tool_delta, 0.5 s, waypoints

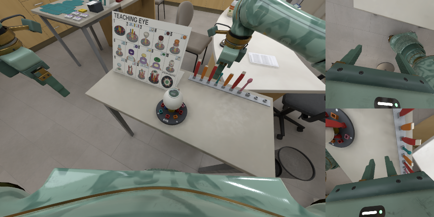R 230 314 363, -1 100 1, 50 0 87, 29. L -348 258 238, 0 100 -1, 89 -1 -45, 96. Base. Camera 478, 0 86 52, 100 0 0

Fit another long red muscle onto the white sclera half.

R432564497499499605500 L500500500 B500500500
